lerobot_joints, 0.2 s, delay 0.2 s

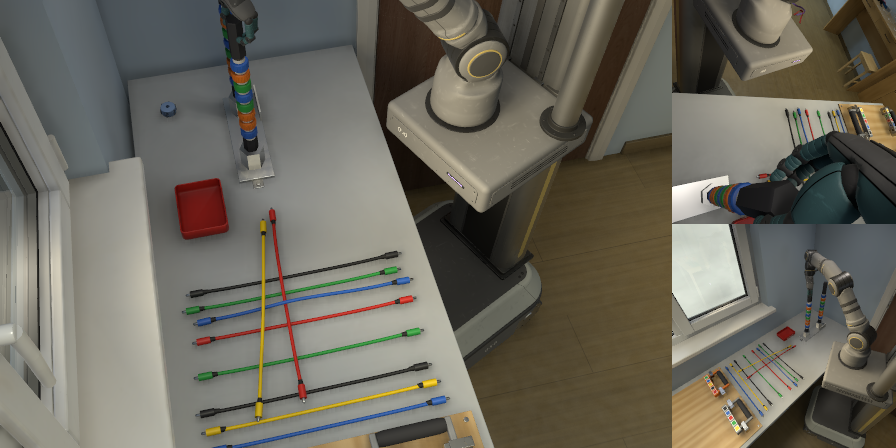R joints 23 34 -33 61 26 104 -152, 391 -288 393, 7 -34 -94, -19 92 -34, 28, tips 13 18 105, 20 59 105, 5 58 106. Torso joints 576. Base. Camera 915 683 1344, -35 -45 -82, -79 61 0
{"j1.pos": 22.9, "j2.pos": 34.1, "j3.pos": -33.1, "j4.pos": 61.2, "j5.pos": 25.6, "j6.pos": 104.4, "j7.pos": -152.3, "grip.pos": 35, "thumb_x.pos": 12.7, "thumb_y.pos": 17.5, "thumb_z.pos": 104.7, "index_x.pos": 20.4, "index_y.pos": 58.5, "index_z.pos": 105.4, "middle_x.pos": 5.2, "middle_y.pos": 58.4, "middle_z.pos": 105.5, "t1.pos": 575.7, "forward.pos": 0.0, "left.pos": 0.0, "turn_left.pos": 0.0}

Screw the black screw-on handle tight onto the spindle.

{"j1.pos": 22.2, "j2.pos": 32.7, "j3.pos": -35.7, "j4.pos": 64.0, "j5.pos": 31.2, "j6.pos": 99.8, "j7.pos": -130.7, "grip.pos": 13, "thumb_x.pos": 14.9, "thumb_y.pos": 42.1, "thumb_z.pos": 96.4, "index_x.pos": 18.9, "index_y.pos": 47.8, "index_z.pos": 102.2, "middle_x.pos": 4.5, "middle_y.pos": 47.5, "middle_z.pos": 101.2, "t1.pos": 575.7, "forward.pos": 0.0, "left.pos": 0.1, "turn_left.pos": 0.0}
